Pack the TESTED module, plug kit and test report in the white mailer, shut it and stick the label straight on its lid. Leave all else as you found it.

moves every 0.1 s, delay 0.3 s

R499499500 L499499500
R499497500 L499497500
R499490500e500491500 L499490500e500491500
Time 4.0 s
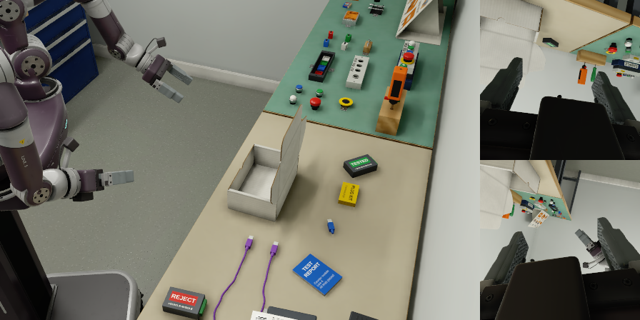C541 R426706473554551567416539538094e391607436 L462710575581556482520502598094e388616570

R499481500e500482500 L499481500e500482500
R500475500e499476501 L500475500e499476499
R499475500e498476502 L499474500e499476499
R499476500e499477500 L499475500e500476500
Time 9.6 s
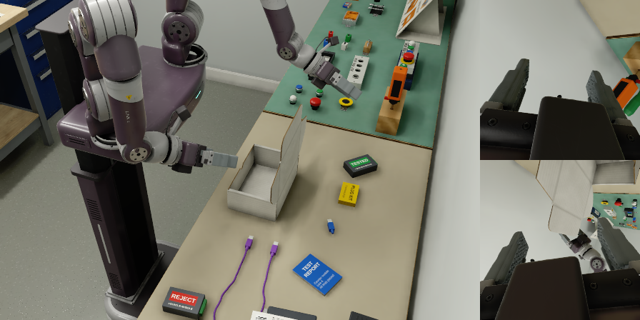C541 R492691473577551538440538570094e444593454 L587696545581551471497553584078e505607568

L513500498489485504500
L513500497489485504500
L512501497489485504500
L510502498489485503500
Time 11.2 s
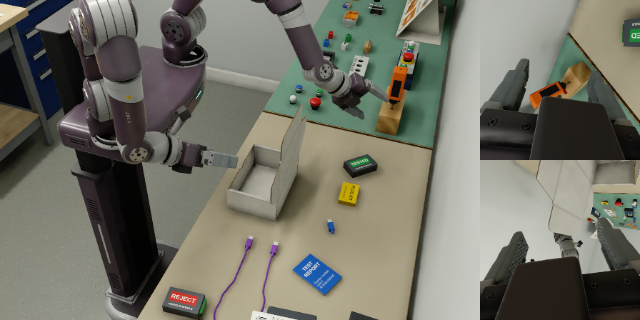C541 R492691473577551538440538570094e444593454 L601704541579561513438578513078e516614551

hold
hold
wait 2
L499498502
hold
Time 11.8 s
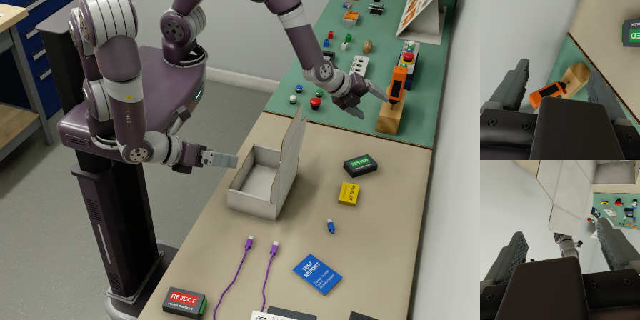C541 R492691473577551538440538570094e444593454 L600704542578561513438577512078e516614551

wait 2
L500503500497493501500
L501507499493486502500
L502509498491483503500
L502509499491483503500
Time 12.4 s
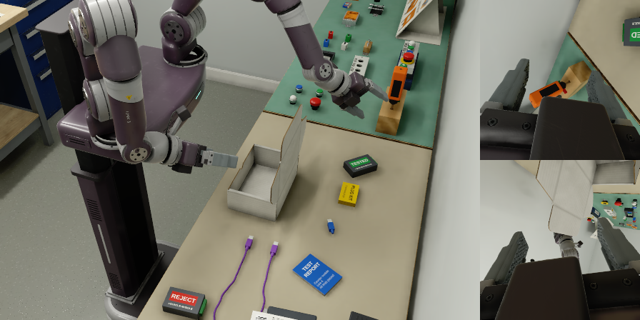C541 R492691473577551538440538570094e444593454 L600704542578561513438577513078e516614551

L501508499492483502500
L500508499492483502500
L500508499491483502500
L501509499491483503500
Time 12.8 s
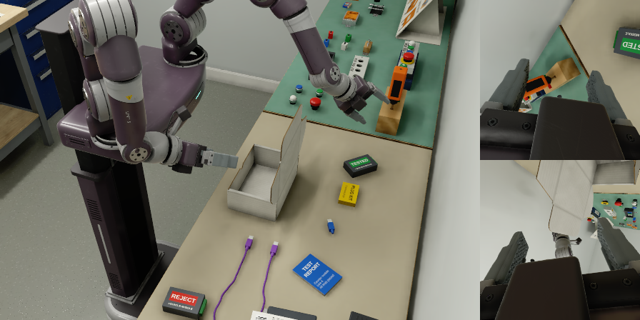C541 R492691473577551538440538570094e444593454 L601708541572566522435575490078e520616547

L501509498491483503500
L500509498491483502500
L497510498491483501500
L494511499490484500500
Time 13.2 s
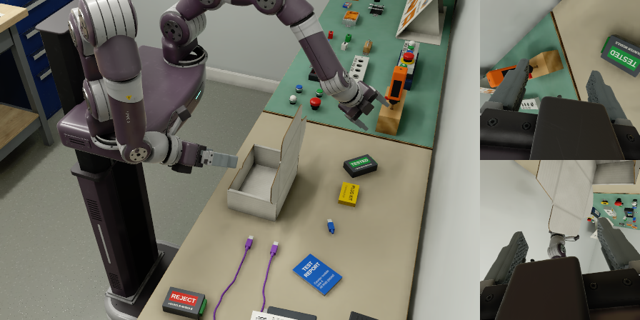C541 R492691473577551538440538570094e444593454 L602712540563572531438570464078e523619543

L492510498489484499500
L491510499489484499500
L490511499489485498500
L490512499489485498500
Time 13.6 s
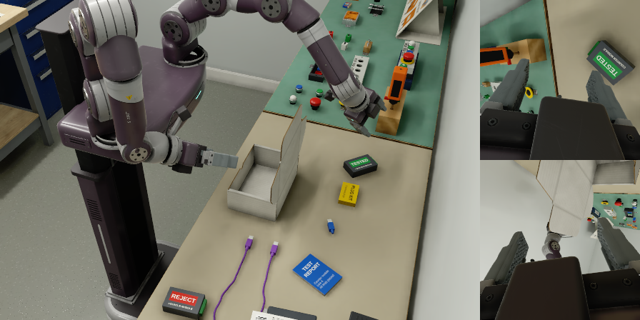C541 R492691473577551538440538570094e444593454 L601716539553577535448562441078e526623541

L490511498488485498500
L491511498488484498500
L491511498489484499500
L490512498489485499500
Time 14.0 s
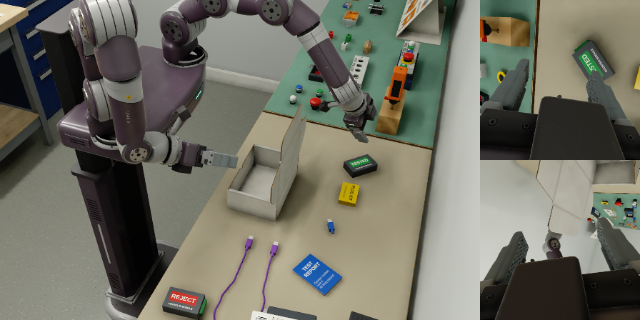C541 R492691473577551538440538570094e444593454 L598721539548581534463553424078e526625541

L490511498489485498500
L490511498489485498500
L490511498488485498500
L490511498489485498500
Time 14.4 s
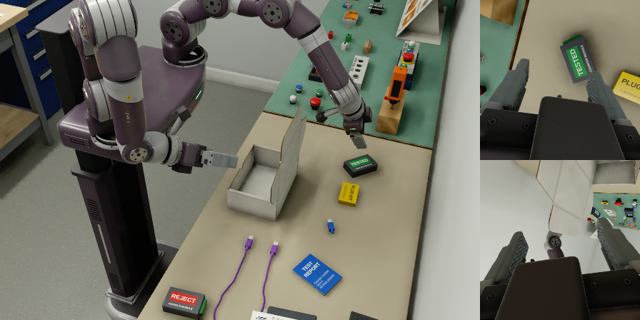C541 R492691473577551538440538570094e444593454 L594726537541586530486538409078e527626541

L490511498489485499500
L491511498489485499500
L491511498488484498500
L492510497489485498500
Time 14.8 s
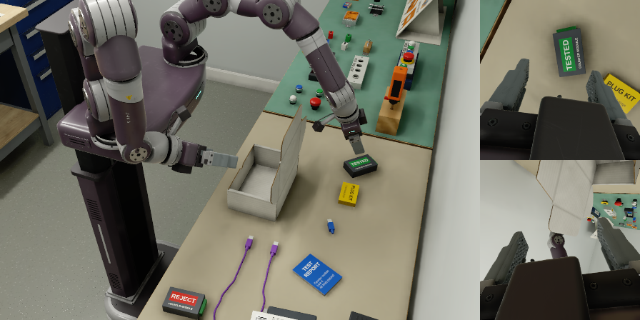C541 R492691473577551538440538570094e444593454 L590732536538589524509522403078e527628542

L493508498491488499500
L494505499494492499500
L496502500497496500500
hold
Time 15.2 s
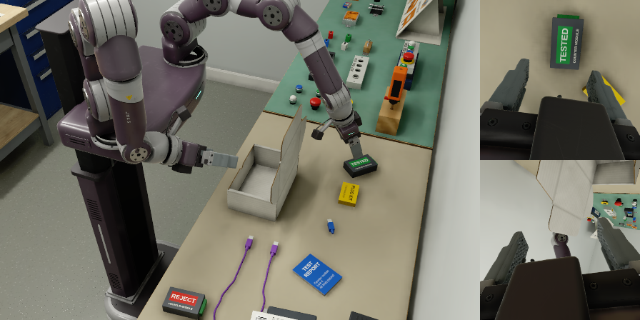C541 R492691473577551538440538570094e444593454 L587736535535592518531506405078e527629543

L499499501499500500500
hold
hold
L505506502
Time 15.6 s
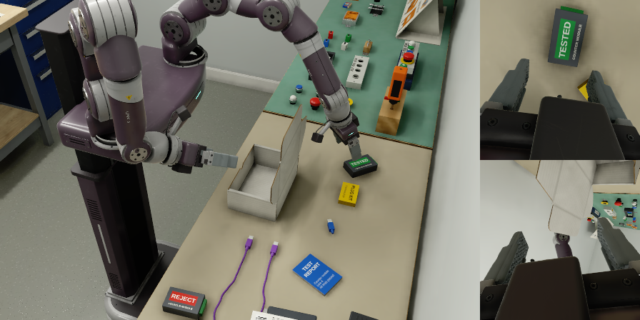C541 R492691473577551538440538570094e444593454 L585738534534593515539501408078e527630544

L512514503
Re500500499 L519522505e510530503
L523527506
L521529507
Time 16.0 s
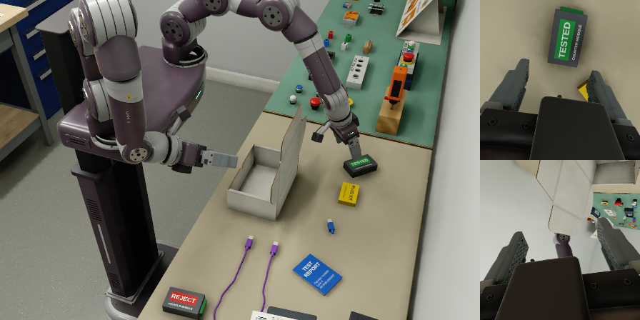C541 R492691473577551538440538570094e444593454 L586739535534593514538500408078e527630544

L518527506500500499500
L512522505
L507517504
L504510502
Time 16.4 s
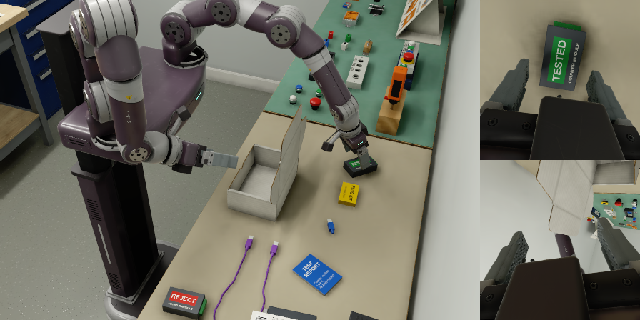C541 R492691473577552538440538570094e444593454 L595750536534593514539500408078e533644545

L502506502
hold
hold
hold
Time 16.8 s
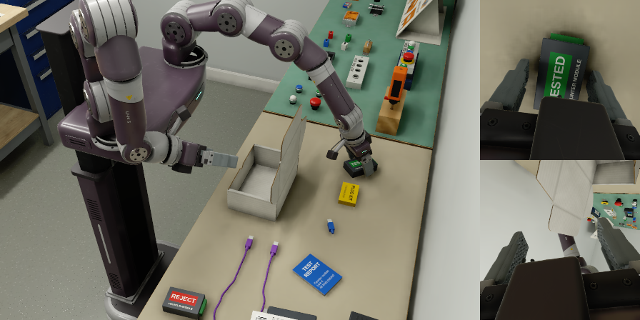C541 R492691473577551538440538570094e444593454 L599758538534593515539500408078e535653546

L499499500500500500475
hold
hold
hold
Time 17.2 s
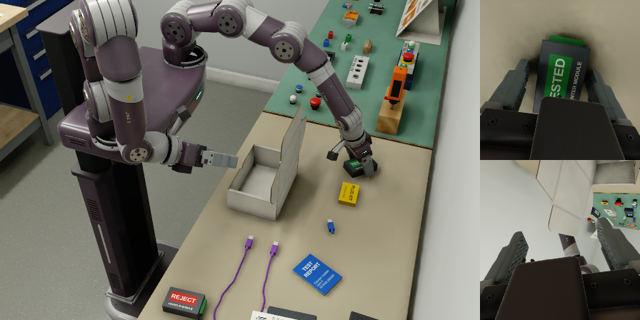C541 R492691473577551538440538570094e444593454 L599759538534593515539500408078e535654546

L499498501
L499491501500500500497
L499482502
L495471506
L490464512499500501500
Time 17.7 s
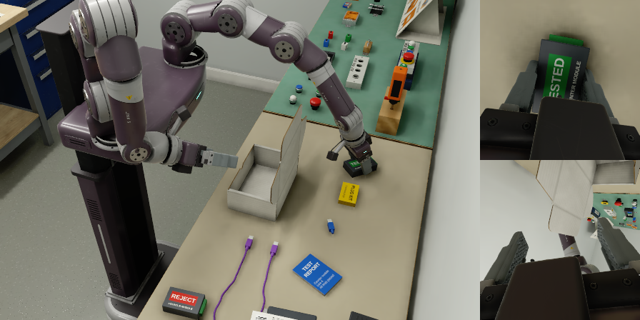C541 R492691473577551538440538570094e444593454 L599758538534593515539500408056e535654546

L486458520498500502500
L482457525498500503500
L481456527499500503500
L480456528499500503500
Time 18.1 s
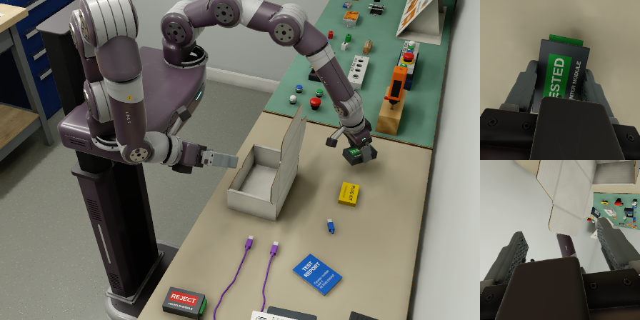C541 R492691473577551538440538570094e444593454 L597746541534593513538499408056e534642548

L480455528498500503500
L480456528498500503500
L479458525499500503500
L477460521499501503500
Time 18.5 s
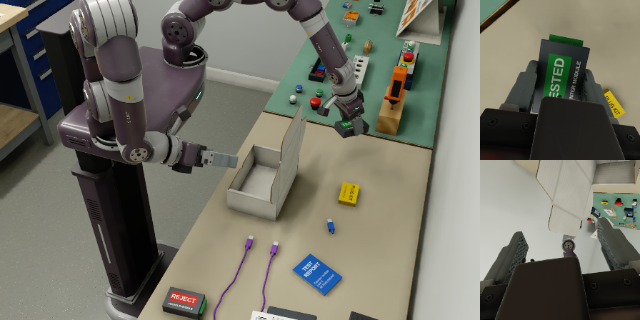C541 R492691473577551538440538570094e444593454 L590728553531594511538498407056e529622556

L470466509499502502500
L463475497500504501500
L457481485500505500500
L453485479500506500500
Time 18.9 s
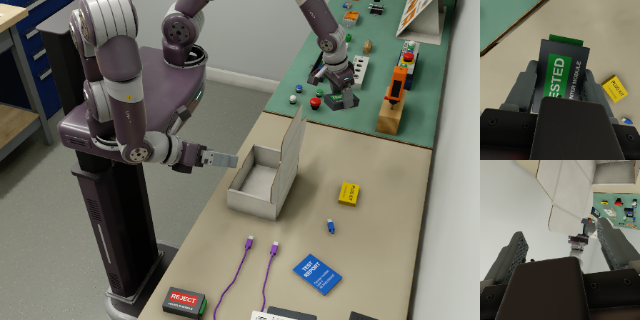C541 R492691473577551538440538570094e444593454 L582713561529595509537497407056e521605564

L451487476500506500500
L452487476500506500500
L451487476500506500500
L451488476500506500500
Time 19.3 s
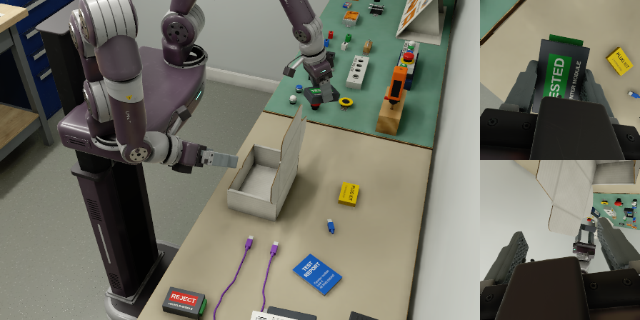C541 R492691473577551538440538570094e444593454 L565704557530595507531497405056e507593563

L452489477500507500500
L453491476500507500500e470488497
Re500500501 L460501475500509500500e483493492
L468513474500512500500e495502488
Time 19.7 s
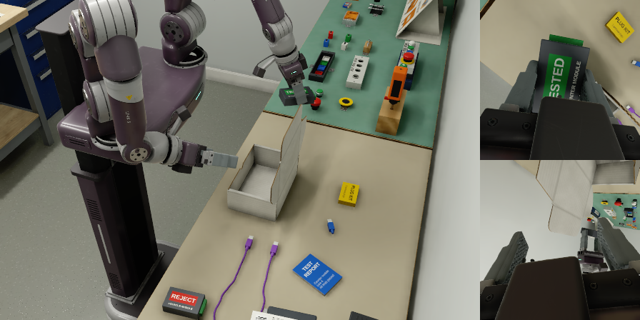C541 R492691473577551538440538570094e445593454 L543698546532595504521497402056e491587561

L477529474500515500500
L485539473500516499500
L487544472500518498500
L487545472500519498500
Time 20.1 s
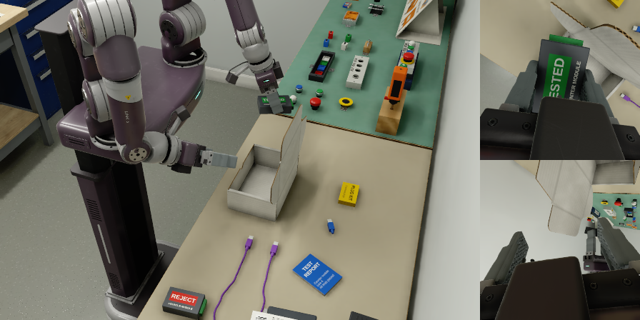C541 R492691473577551538440538570094e444593455 L528700535533594501507498400056e482585558

Re500500499 L488545472500519498500e506539479
L488543474500517498500
L490535478499514499500
L493524484499511499500e501523491
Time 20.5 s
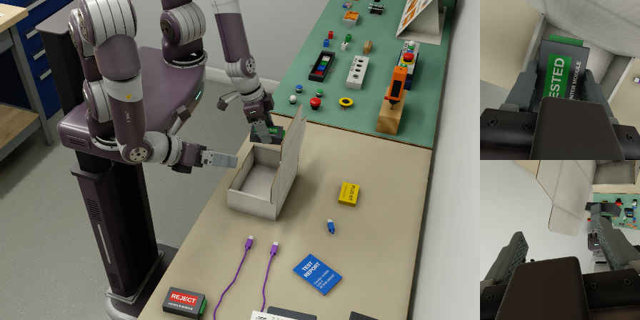C541 R492691473577551538440538570094e444593455 L523719524535593493481500402056e482600552

Re500500498 L495513492e502512493
hold
hold
hold
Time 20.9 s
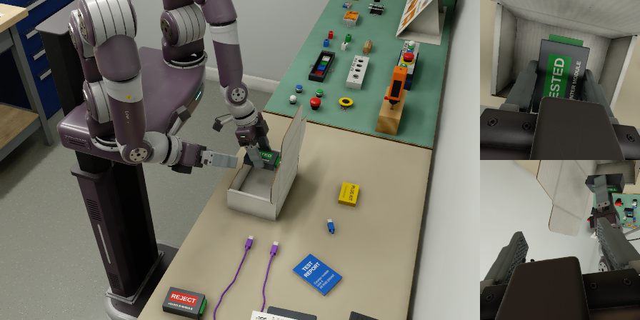C541 R492691473577551538440538570094e444593455 L519732516535593487464501407056e484613544

L502507500500501500500
L503516498
L505526497
Re500500499 L506532497e513528486
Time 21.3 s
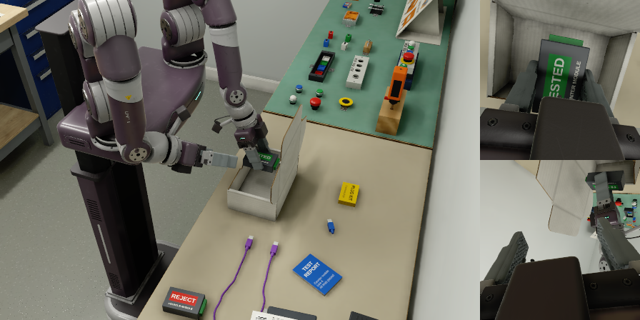C541 R492691473577551538440538570094e444593454 L519733515535593486463500407056e484614544

L505533498
Re500500498 L504530498e511527488
L502526499
Re500500498 L501520500e507519492
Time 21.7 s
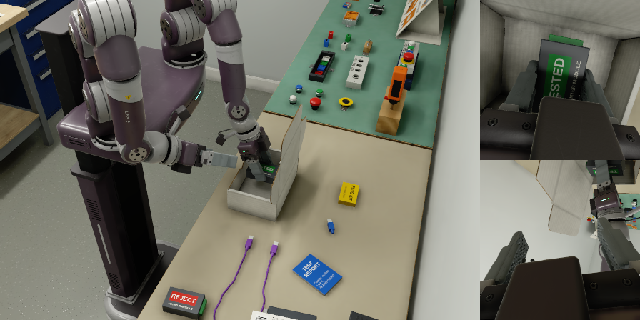C541 R492691473577551538440538570094e444593454 L522745514535593487463501407056e488624540

Re501500498 L499513501e505512494
L499507500499500500514e505507495
L499503500e502503498
L500500501500500500500e501501499
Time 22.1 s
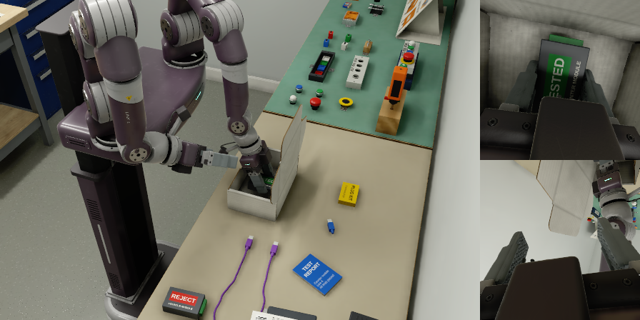C541 R492691473577551538440538570094e445593454 L523755513535593487463501407056e491634536

Le500500501
L499498501
L498489501
L497477502e498478501
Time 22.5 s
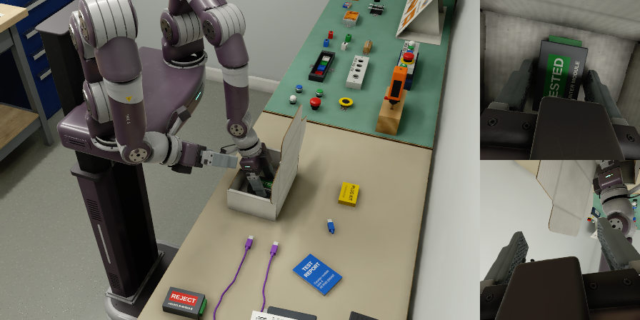C541 R492691473577551538440538570094e445593454 L523756513535593486463500407070e492636534

Re497500504 L496464502e497465503
L496455501499500500500
L497450500497501501500
L501446497495502502500
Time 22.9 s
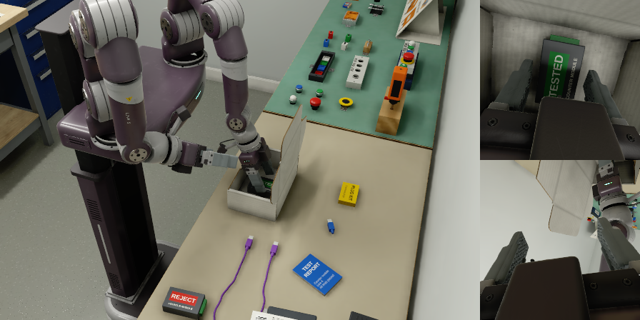C541 R492691473577551538440538570094e445592453 L522750514535593486463500407070e492631535

L505445494494503502500
L507445492493504502524
L507444491492504502500
L507445491492504502500
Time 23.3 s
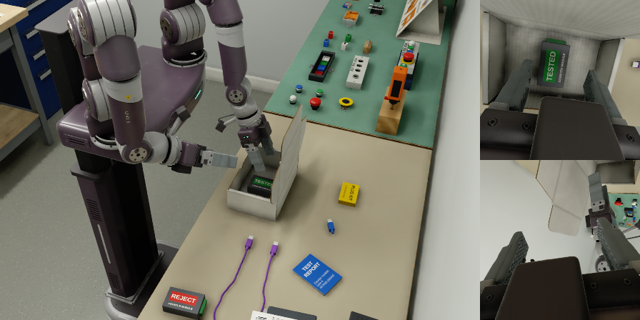C541 R492691473577551538440538570094e444593455 L521728512533592480461494408070e488612542

L508444491492504503500
L508443491492504503500
L508444491492504502500
L509447490492504502500
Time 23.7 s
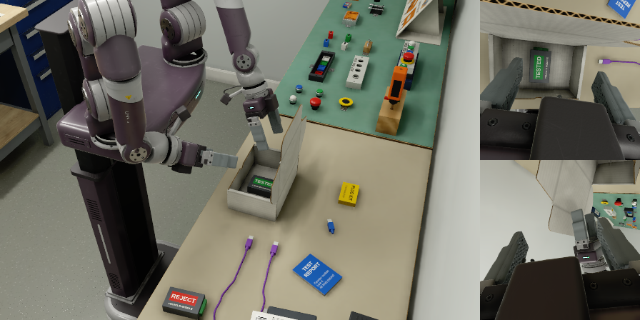C541 R492691473577551538440538570094e444593455 L524708509530590469456484411094e481597554

L515460488495504503500
L522477487498504503500
L532500485502503503500
L539519483505503502500
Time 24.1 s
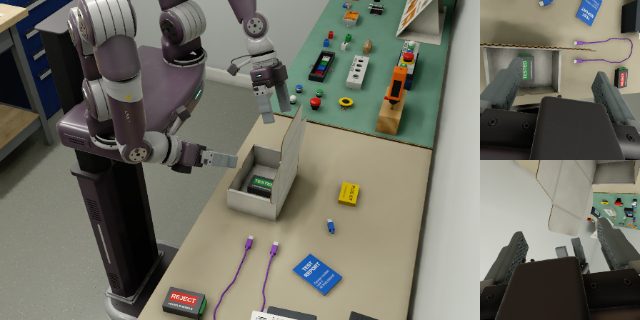C541 R492691473577551538440538570094e444593455 L528683504524587456451472417094e475587563

L543529482507503502500
L543531482507503502500
L543530483507502502500
L543530484507502502500
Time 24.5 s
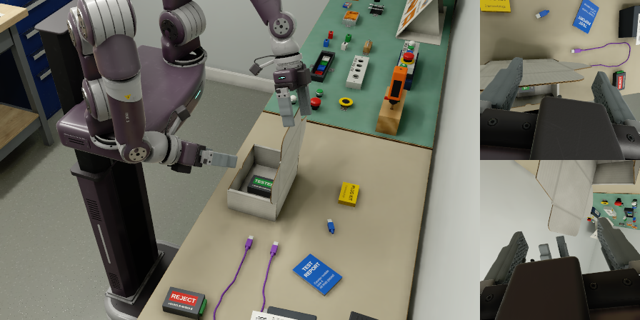C541 R492691473577551538440539570094e444593455 L542685498518590459448473419094e486588556

L543530484508503501500
L542531484508503501500
L541531485507502501500
L538531489506501501500
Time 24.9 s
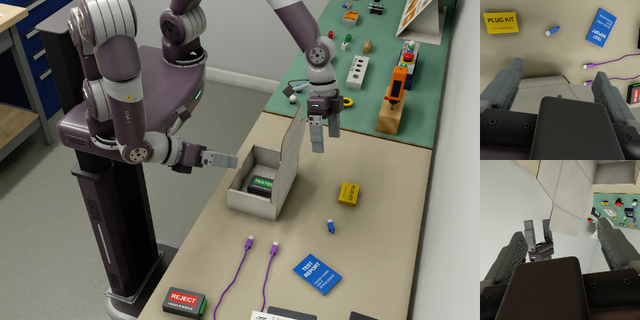C541 R492691473577551538440538570094e444593455 L558696491513594468447479418094e505601543

L527533503506498500500
L514535517505494499500
L502536531505491498500
L494537539504489497500
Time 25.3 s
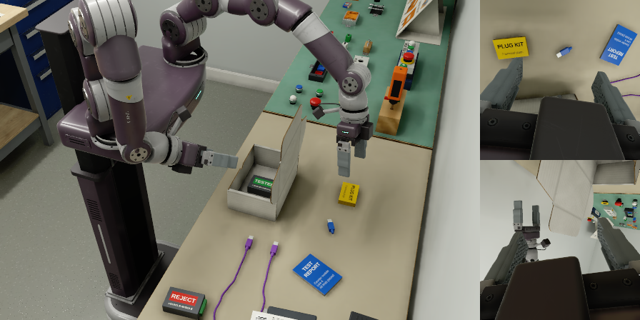C541 R492691473577551538440538570094e444593455 L576711484509597479444488418094e520621533

L491537542504488497500
L492536541504489498500
L494529534504491498500
L495521524503493498500
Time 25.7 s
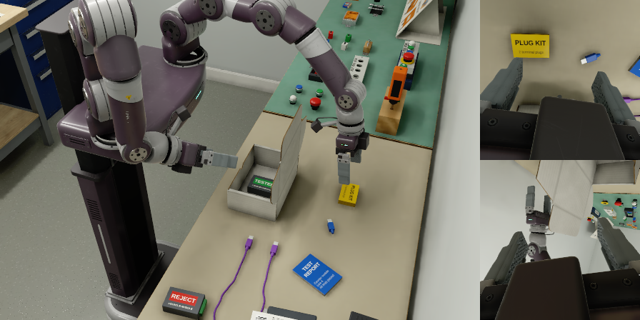C541 R492691473577551538440538570094e444593455 L577727497513598488456495411094e523628534

L496511514
hold
hold
hold
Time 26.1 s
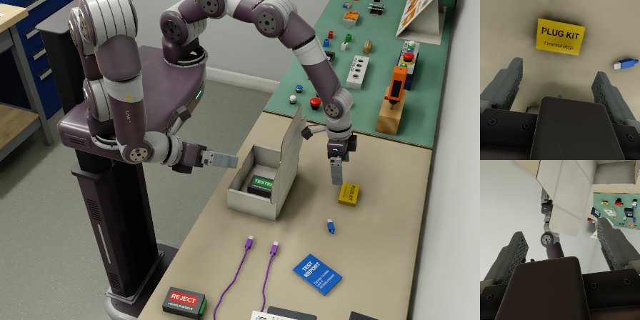C541 R492691473577551538440538570094e444593455 L575739510516598494467500406094e524631537

hold
hold
R503501498497499501500 L507508498
R508504495493498502500 L514519496500499500500
R514506491488498504500 L519530494
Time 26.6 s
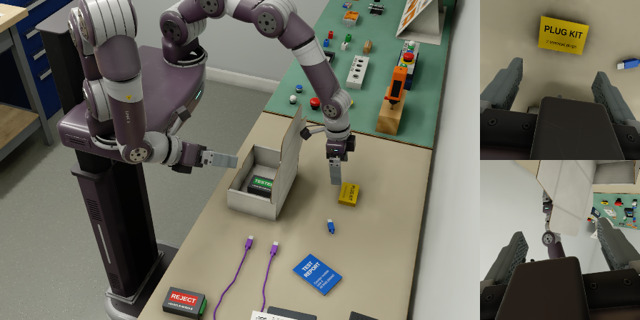C541 R492691473577551538440538570094e444593455 L575739510517598494467500406094e524631538

R517507488484497505500 L521535493
R519508486483497506500e511493514 L515534495
R519508486483497506500e513494511 L508528498
R518508486483496506500 L504518499
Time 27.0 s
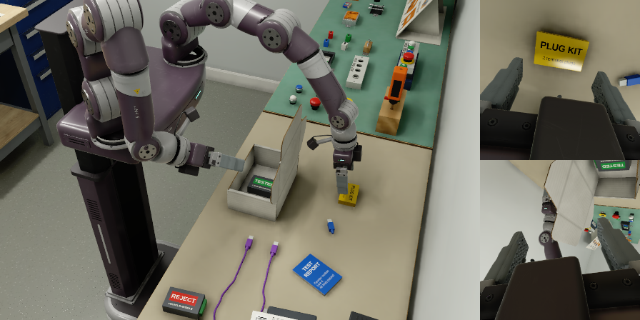C541 R495693470574557534437543565094e446591458 L580746508516599495468500405094e527641536

R518507485482496505500 L501510500500500499483
R519507485482497505500
R519507485482497506500 L499501501
R519507485482497506500
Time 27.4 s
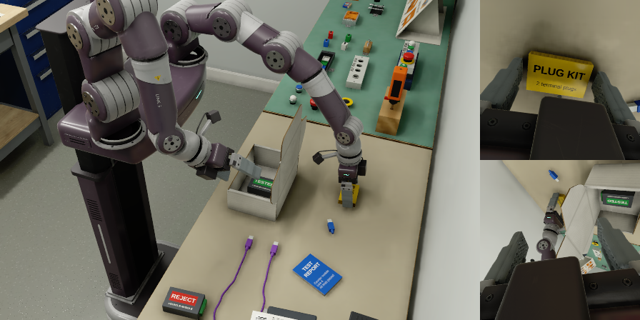C541 R505698463566572521428552547094e451589463 L585759507516599495468500405091e530655536

R519507484482497506500
R519507484483496505500
R519507485483496506500 L499499501
R521510486484495507500 L499492501
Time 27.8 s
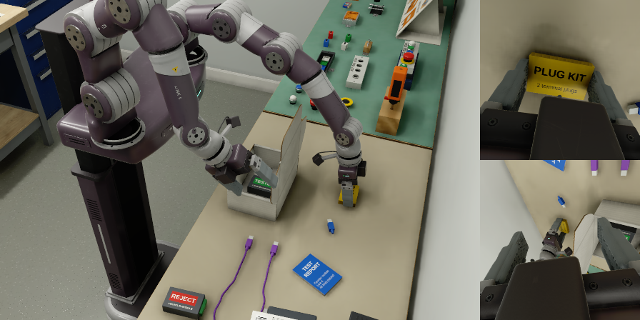C541 R513701457559581504422555529094e455590468 L585759507517598495468501405079e530656535

R522513487486493508500 L498483501
R523516487488490509500 L496469500499498500500
R524518487489489510500 L491458500499495500500
R525520487490489511500 L488450499499493500500
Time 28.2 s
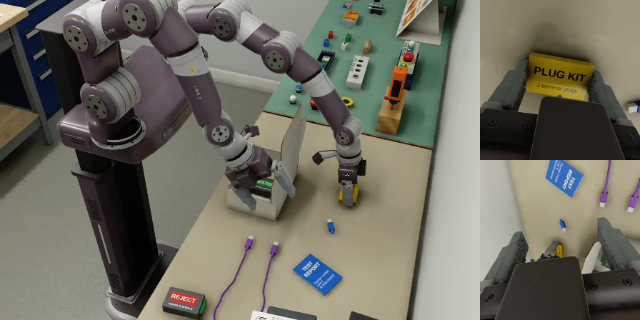C541 R522706450551586490415552510094e459595471 L585757507517598495468501405079e530655536

R524520487490489511500 L484448499500492500500
R525520487490488510500 L482445498499491500500
R524519488491488510500 L482446499499490500500
R521519491492488510500e536516492 L482446499499490500500e489477502
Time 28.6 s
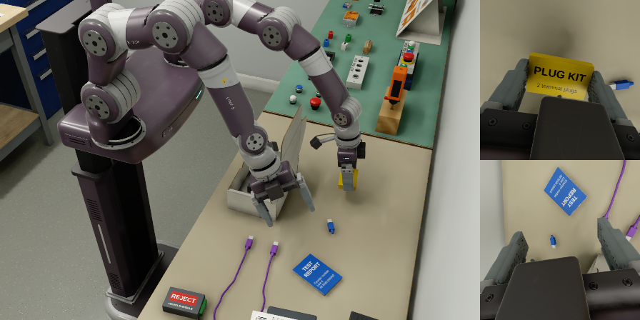C541 R531713446541590485409540492094e471602468 L582743507518598494473499404079e527639536

R517519494494486509500 L482446499500490500500
R510520498496485508500 L482445499499490499500
R504520502498484508500 L481446499499490499500
R501519504499483508500 L482445499499490500500
